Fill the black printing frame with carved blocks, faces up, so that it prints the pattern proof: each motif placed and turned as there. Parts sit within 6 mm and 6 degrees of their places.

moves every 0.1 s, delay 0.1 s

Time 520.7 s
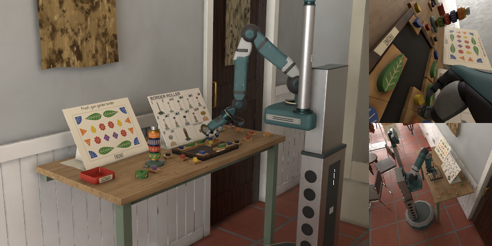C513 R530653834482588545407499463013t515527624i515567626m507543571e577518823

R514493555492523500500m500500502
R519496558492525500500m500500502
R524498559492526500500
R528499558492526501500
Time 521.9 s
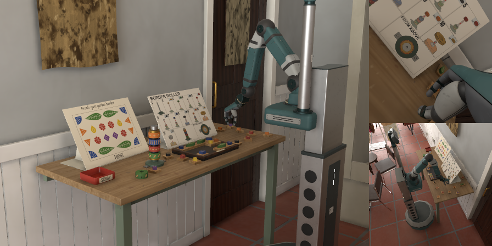C513 R564650903508599510427499568012t515527624i515567626m507543574e602515858

R480500549499504500500
R478499539
R483499527
R489500516
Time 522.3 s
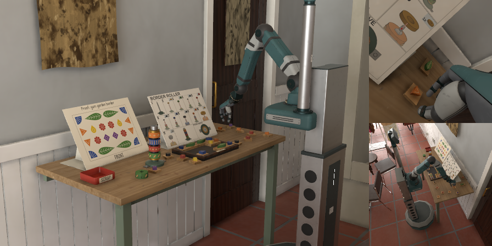C513 R557650920509599508431500572012t515527624i515567626m507543574e600520863

hold
hold
R500499500
hold
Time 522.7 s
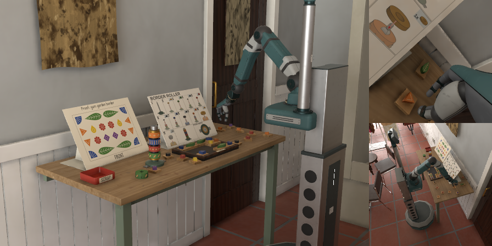C513 R554650924508599508431500572012t515527624i515567626m507543574e599522864

R499502500t500488500i500511500
R498505499t500485500i500514500
R496508498500500501500
R494512496
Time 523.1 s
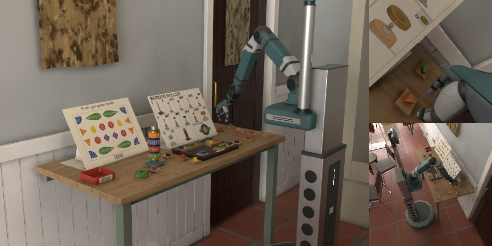C513 R554650924508599508431500572025t515519625i515576626m507543574e599523865

R494513496499500501500
R496513497
R497512499
R498512499
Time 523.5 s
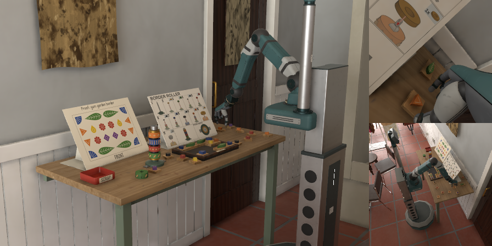C513 R552656923507599507431499572034t515513624i515581626m507543574e596526866

R499510499
R500508500
R500507500
R500507500
